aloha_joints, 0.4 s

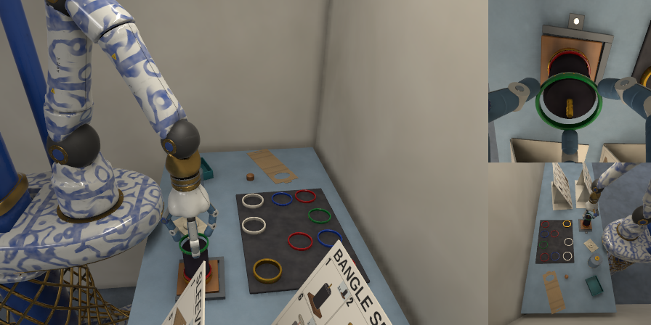R joints 20 11 -10 137 3 31 -10, 325 -148 130, 1 -1 -100, 93 -38 1, 64, tips 0 -40 147, 34 19 146, -35 21 147. Torso joints 532. Base. Camera 395 -754 673, 7 86 -50, 100 -9 -2
[0.352, 0.186, -0.167, 2.399, 0.057, 0.544, -0.176, 0.45, 0.000, -0.040, 0.147, 0.034, 0.019, 0.146, -0.035, 0.021, 0.147, 0.532, 0.000, 0.000, 0.000]

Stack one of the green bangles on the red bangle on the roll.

[0.359, 0.224, -0.161, 2.403, 0.072, 0.502, -0.190, 0.35, 0.000, -0.037, 0.146, 0.030, 0.018, 0.146, -0.031, 0.019, 0.146, 0.532, 0.000, 0.000, 0.000]
